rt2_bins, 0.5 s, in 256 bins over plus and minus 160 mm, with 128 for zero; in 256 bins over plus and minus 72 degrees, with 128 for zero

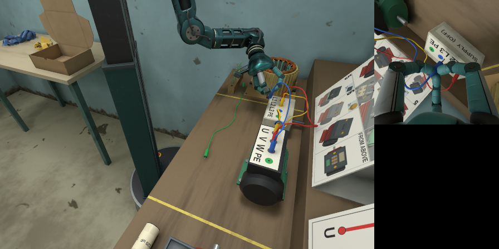R 424 -176 901, 27 -61 -74, 63 70 -34, 10, tips 0 -15 136, 9 5 135, -13 7 135. Base. Camera 14 -813 1355, 9 75 -65, 99 -16 -5

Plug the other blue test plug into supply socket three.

0 145 103 117 126 126 128 255 128 129 127 127 127 128 129 127 127 128 128 128
